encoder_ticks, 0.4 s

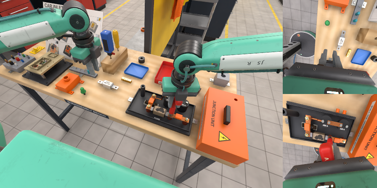R joints 108 17 -107 113 -78 73 -107, 455 6 121, 0 0 -100, 31 -95 0, 21. L joints 96 70 -88 119 96 -96 -44, 483 354 169, 0 0 -100, 100 -6 0, 18. Torso joints 660. Base. Camera 128 27 546, 60 21 -77, 32 -95 0
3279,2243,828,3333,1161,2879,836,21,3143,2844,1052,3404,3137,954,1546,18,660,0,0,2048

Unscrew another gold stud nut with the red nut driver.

3262,2252,861,3334,1151,2912,448,0,3143,2845,1052,3404,3138,954,1545,18,660,0,0,2048
